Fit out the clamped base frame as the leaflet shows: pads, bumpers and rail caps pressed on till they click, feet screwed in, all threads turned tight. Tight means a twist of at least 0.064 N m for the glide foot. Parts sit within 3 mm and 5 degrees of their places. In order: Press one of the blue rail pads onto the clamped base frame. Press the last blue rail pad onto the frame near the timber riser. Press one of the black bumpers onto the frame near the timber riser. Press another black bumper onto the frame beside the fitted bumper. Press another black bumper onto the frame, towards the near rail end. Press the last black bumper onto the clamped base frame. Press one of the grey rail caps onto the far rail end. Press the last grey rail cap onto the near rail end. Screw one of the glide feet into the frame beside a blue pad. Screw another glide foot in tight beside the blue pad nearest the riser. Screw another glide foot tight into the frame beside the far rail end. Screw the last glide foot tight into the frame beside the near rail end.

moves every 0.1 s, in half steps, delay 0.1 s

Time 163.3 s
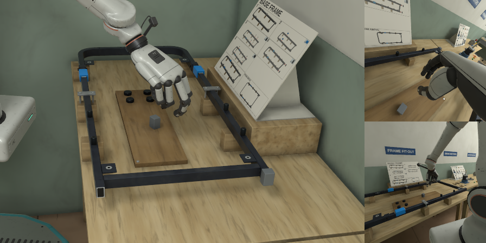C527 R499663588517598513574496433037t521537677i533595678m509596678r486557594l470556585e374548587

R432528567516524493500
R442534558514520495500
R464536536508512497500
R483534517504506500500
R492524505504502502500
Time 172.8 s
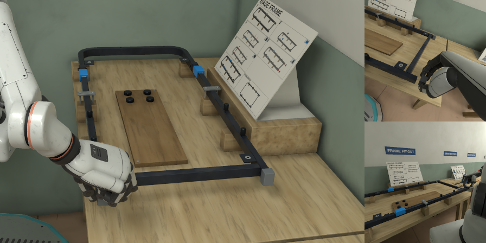C527 R464672486491594532597501522021t522546676i534589677m509588678r486561580l469559572e388570534

hold
hold
hold
R496502504502496498500
R492506505502494494500
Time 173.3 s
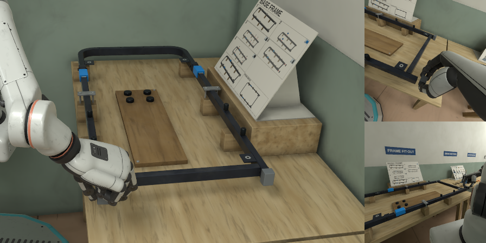C527 R464672487491594532597501523021t522546676i534589677m509588678r486561580l469559572e388569535

R492506505501494492500
R492504507502494494500
R493504510500496496500
R495502512500498498500
R495498514
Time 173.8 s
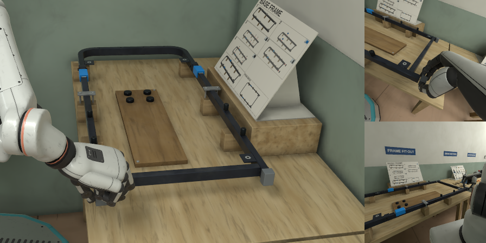C527 R462674488495594532596496528021t522546676i534589677m509588678r486561580l469559572e388570534

R495498514
hold
R498498504
hold
hold
R497498510t503532488i497483495m498482492l500500501
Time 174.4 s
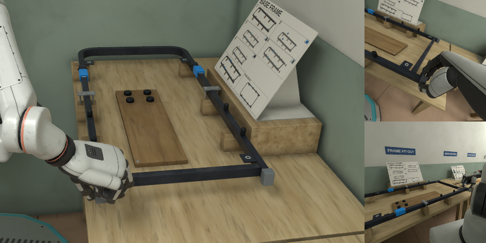C527 R462674491495594532596496528021t522546676i534589677m509588678r486561580l469559572e387569535

R495498518t505545480i496477492m498476488
R493498522t505546479i496476491m498475487
R493498520t506547479i497476491l501500500
R493498520
R494500524
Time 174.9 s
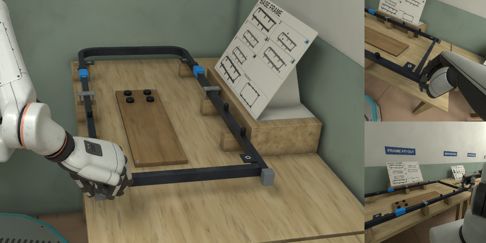C527 R461674494495595532596496528020t520547676i533589678m507587678r486561580l469559573e386566537

R493500522502498500500
Rt509548477m501476488
hold
R495500516
hold
R495500520
R495500522
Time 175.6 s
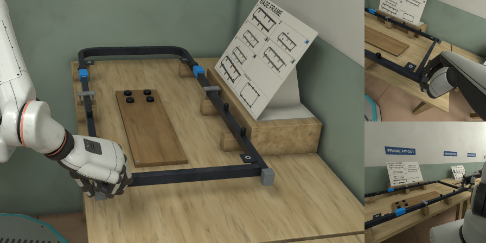C527 R460674495495595531596496528019t517547675i534588678m506588678r486561580l469559573e386565539

hold
hold
R497500514
R498500506
R500500500
R502500496
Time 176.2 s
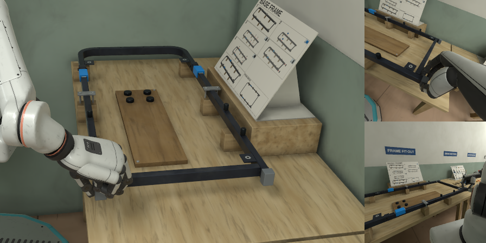C527 R460674495495595532596496527019t517547675i533588678m506588678r486561580l469559573e386565538

R502500496
hold
hold
R500500502t503525491i497488496m501487495
Rt499500500i500499500m500499500
R498500502t500499500i500501500m500501500
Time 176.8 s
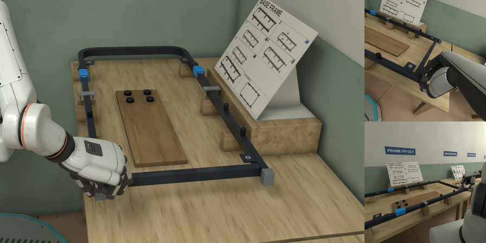C527 R461674494495594533596495529020t519547676i535589678m507588678r486561580l469559573e386567537

R498500502t500499500i500501500m499501500
Rt500499500i500502500m500502500
Rt500498500i500503500m500502500
Rt501492500i500507500m501507500r500497504l501498503
Rt502493500i499508500m501505500r500496505l501497505
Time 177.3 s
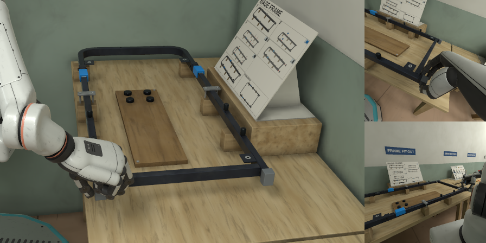C527 R461674494495594533596495528026t519544676i535592678m507591678r486561580l469559573e386567537

Rt502496501m501502500r500498510l501498508
R500494502t502502501i499498500m501497500r500499511l501498509
R500476502i500496500
R501458508i500495500
R498452536498502500500t500503499i500499500m500499499
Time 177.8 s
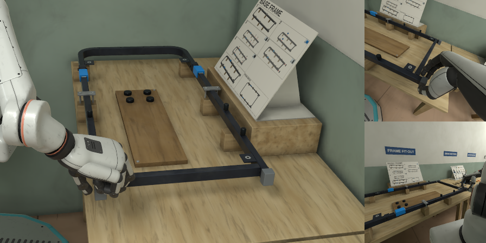C527 R461671494495594533596495528033t521540677i534595678m509593678r486557594l470555584e386566538

R499456570498504500500t500501500i500498500
R498466596
R497478604496502500500t500499500m500501500
R497484608496502500500
R497482608498504500500
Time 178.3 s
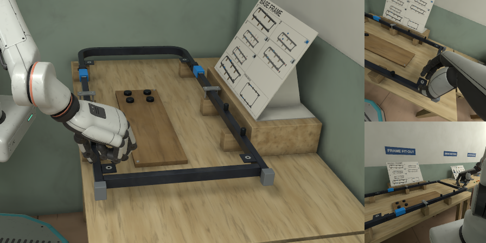C527 R461662516496595529597496526031t521541677i533593678m509593677r486557594l470555585e379555554

R497484608498504498500
R499484606498504498500
R499486606498504500500
R497488606498502500500
R497488608498502498500
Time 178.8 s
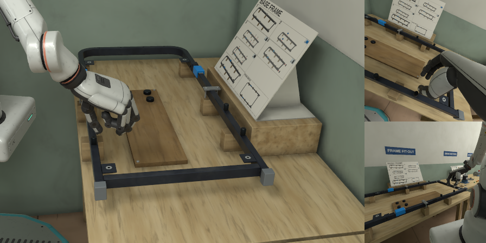C527 R460659542497596527597497522031t521540677i533593678m509593677r486557594l470555585e367548576

R499490604498504498500
R497494604496506500500
R497496606496504500500
R499496608496504498500
R499500606496506498500
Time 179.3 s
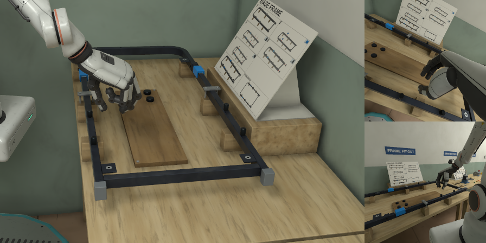C527 R460657575498598521598498518031t521540677i533593678m509593677r486557594l470555585e349547589

R497502606496506498500
R497504604496506498500
R498506594496506500500
R499506580498504500500
R501506574498504498500
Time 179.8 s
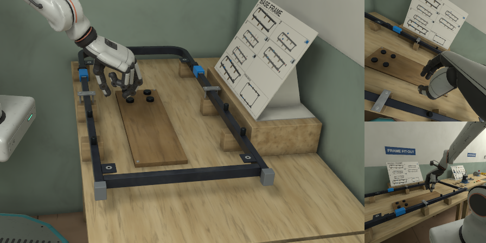C527 R459659602499599516599499513031t521540677i533593678m509593677r486557594l470555585e336549587

R500506568498504498500
R500506562498504500500
R500508562498504500500
R500508562498504500500
R498508562498504500500
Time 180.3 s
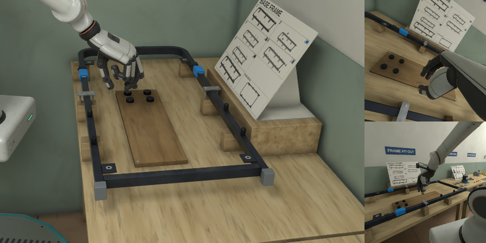C527 R460661618500599512600499509031t521540677i533593678m509593677r486557594l470555585e338549581

R498508560498504500500
R498510564496506500500
R499514578496506500500
R500516590494506500500
R500518598494508500500
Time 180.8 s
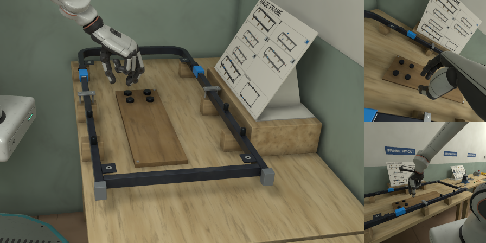C527 R459664637500600507600500504031t521540677i533593678m509593677r486557594l470555585e349547581

R498518600494508500500
R498524590494506500500
R499530578496504500500
R499534548
R499532518500502500500
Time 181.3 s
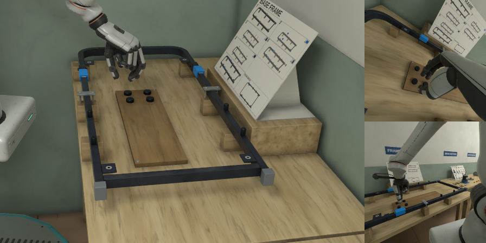C527 R459672664500600500600500498031t521540677i533593678m509593677r486557594l470555585e367548595

R498520502
R500506500
hold
hold
hold
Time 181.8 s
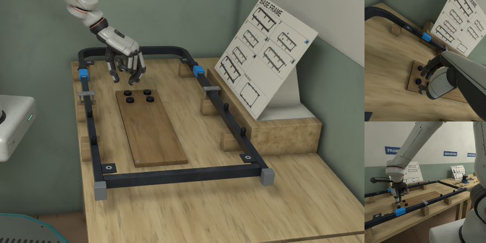C527 R459675665500600500600500497031t521540677i533593678m509593677r486557594l470555585e370549599

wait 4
R498500494
hold
hold
hold
R510514499
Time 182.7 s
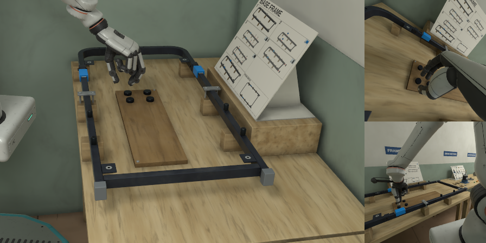C527 R459675665500600500600500497031t521540677i533593678m509593677r486557594l470555585e370549599

R516530499
R514540499498500502500
R506538498
R500534496
R498524498
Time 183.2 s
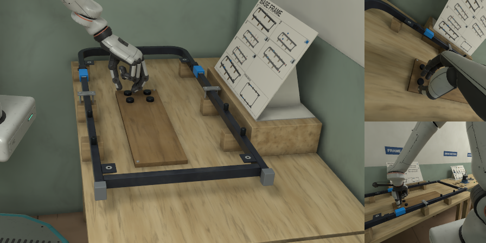C527 R462684665499600499600501497031t521540677i533593678m509593677r486557594l470555585e375551604

R498512498
hold
hold
R498504498t500505500i500497500m500496500
R498500498
Ri500496500m500496500
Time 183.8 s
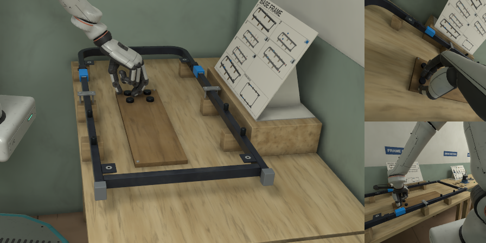C527 R462686665499600499600501497030t521540677i533592678m508592677r486557594l470555585e377551605

R500500496t500505500i500496500m500496500
Rt500505500i500496500m500496500
Rt500505500i500501500m500496500
Rt500500499m500496501
Rm500496500
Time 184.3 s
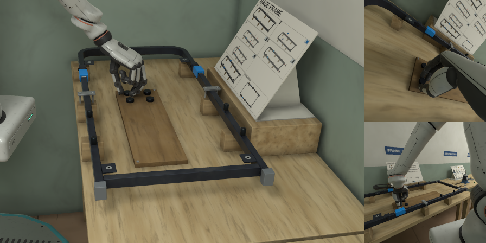C527 R462686665499600499600501497019t521546677i534588678m508586677r486557594l470555585e376551605

Rt500505499i500497500m500499499r500500499
Rt501510498i500495499m500499498r500500496l500501497
Rt501513497i499494499m500497498l501501496
Ri499493498m500496498r500500496l501501496
Rr500500496l501501496
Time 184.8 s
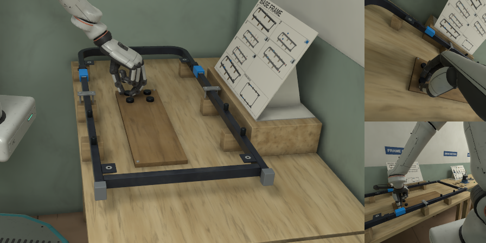C527 R462686665499600499600501497017t521548676i534589678m509584677r486557592l470556583e376551605

R498496498r500500496
R498492498r500501496l500501497
R500484500r500501496l500501497
R500478500
R498468500r499501496l500501497
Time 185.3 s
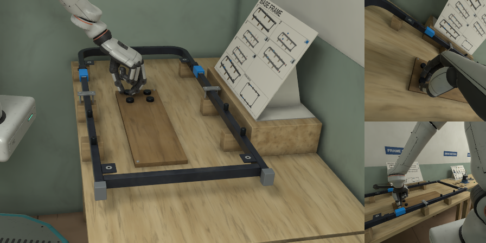C527 R462684665499600499600501497016t521549676i534588678m509584677r486558585l470557576e376551605

R494456502
R479444511
R464438524r500502498l500501498
R446440536500500500500
R435448544
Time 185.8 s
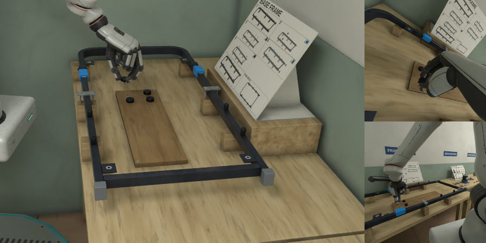C527 R459674667499600499600501497016t521549676i534588678m509584677r486559581l469559573e369548599

R427454549
R425462551
R421466553
R421472553
R427486551
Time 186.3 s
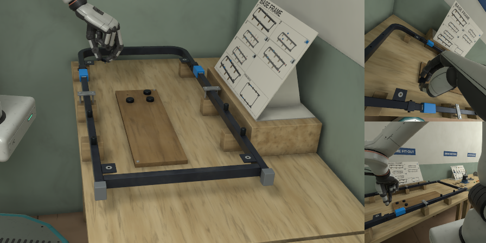C527 R438660681501600499600499496016t521549676i534588678m509584677r486560580l469559572e363547595

R439500542
R462516527
R481524513
R494518502
R498508498
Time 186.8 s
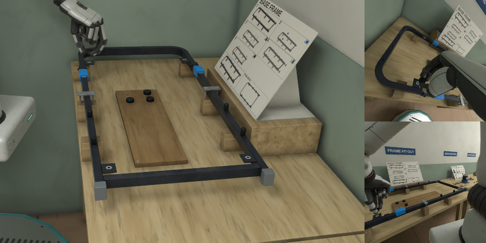C527 R425660691500600499600500497016t521549676i534588678m509584677r486560580l469559572e362548600

Rt502509498r499501499
hold
hold
hold
hold
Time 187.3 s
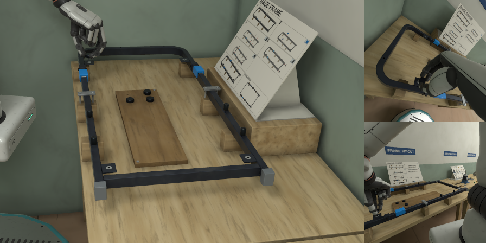C527 R424662691499600499600501497016t521549676i534588678m509584677r485561579l469559572e362548600

R500506500
R500512500
R500516500500502500500
R500512498
R498506498
hold
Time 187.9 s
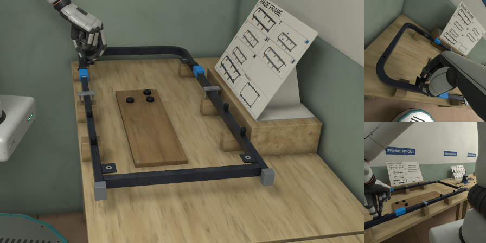C527 R424665691499600499600501496016t521549676i534588678m509584677r485561579l469559572e363549603

hold
R500500500500524498500t502511497i498491497m500496498
R498502500500550498500t502513496i498490497m500494498
R498502500500560500500t502514496
R498502500498556500500t503514496
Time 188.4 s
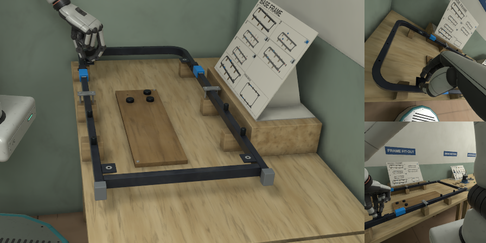C527 R424666691500600499598499478015t521549676i534588678m509584677r485561579l469559572e364550608

R498502500498534500500
hold
R500502498500502502500
hold
hold
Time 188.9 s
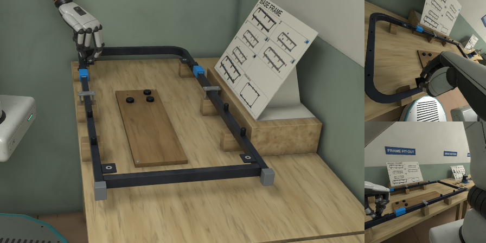C527 R424666692500600499588499453015t521549676i534588678m509583677r485561579l469559572e366552615

R500498498
R500492498
R500492498
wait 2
R502498500t501507498i499495499m500497499
R502504502t499500500i500499500m500500499
R502504502t500499500i500501500m500501500
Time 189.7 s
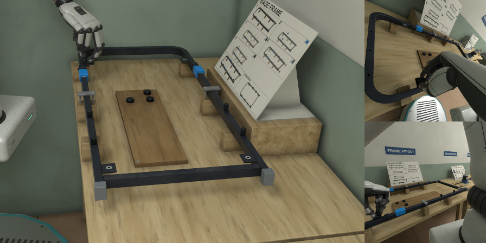C527 R424666692500600499588500453015t521549676i534588678m509583677r485561579l469559572e366552615

R496504498t501499500i500502500m500502500
R471502478500498500500t501498500i500503500m500503501
R451502459500496500500t501498500i500503500m500503500
R491502458500496500500t500494500i499501499m500506500r500498505l501498505
R547502483500496500500
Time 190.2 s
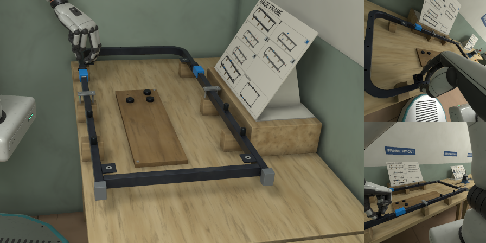C527 R419666687500600499589499454024t521546677i535596679m509587678r485561579l469559572e364551611

R566502532498496502500i500500499r501496506l501497508
R549500573498496502500i500498500r500498507l500499505
R503498582500496500500i500497500r500499506l500500504
R461502551500496498500t506508499r500501505l501500502
R436500468502496498500t501502500r500500503l501500502
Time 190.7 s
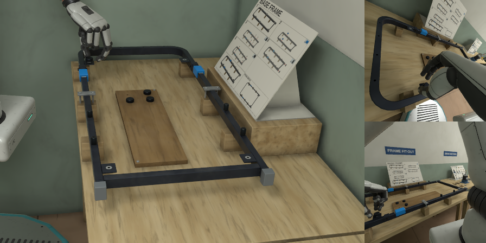C527 R428666698499600498590500457032t520539677i534593678m509592677r486557590l469556581e368554620

R443498397502496498500r500500503l501500502
R488502401502498502500l500500502
R539504459500498502500i497491498m500496499
R562502534498496502500l501499501
R543502579m500500501
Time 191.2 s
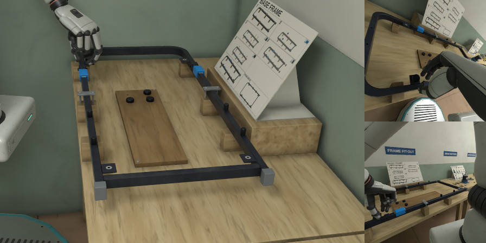C527 R424666685501600500592499462030t521541677i534592678m509592677r486557594l469556584e364550608

R499500580500496500500i500500501
R457502547500496498500t506508499
R438498464502496498500t501501499
R447498395502496500500
R494504402500498502500t499499500m498488496
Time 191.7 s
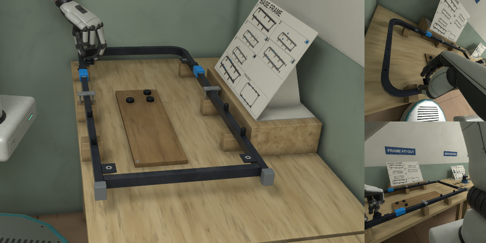C527 R422666697501600499594499466034t522542677i533592678m511603681r486557594l470555584e365552615

R544506461498498502500i498490498
R561502540498496502500m500500499
R541500581i500500499m500501500
R493498579500496498500
R455502545500496498500t506508499i500501500
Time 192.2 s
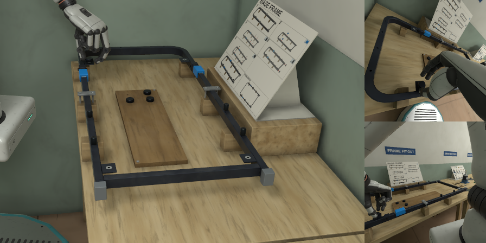C527 R428666694499600499595500469036t517534677i533591678m509592677r486557594l470555584e367552613

R441498462502496500500t501502500
R455498395502496500500
R497502400500498502500m498489497
R544504461498498502500i498490498m500495499
R559502538498496502500m500499500
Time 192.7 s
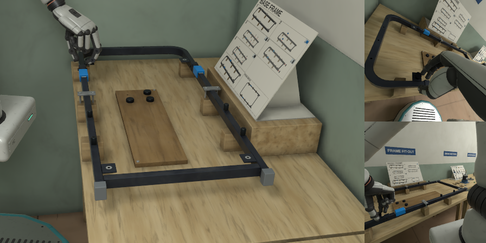C527 R421666685501600500596499473031t521541677i534595678m509593678r486557594l470555584e363549604

R539502582i500499500
R491500581500496498500
R455502551t508508499m500501500
R444498468502496498500t502502499
R457496395502496500500t500499500
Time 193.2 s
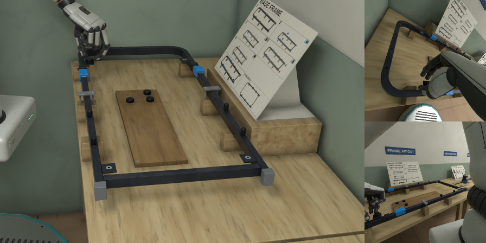C527 R424667700500600498597500476029t521542677i534592678m509592678r486557594l470555584e366552616

R499502396500498502500i500501500m498490498
R543506455498498502500i497490498
R556502534498498502500
R536500584498498502500i500499500
R491498583500496500500m500501500
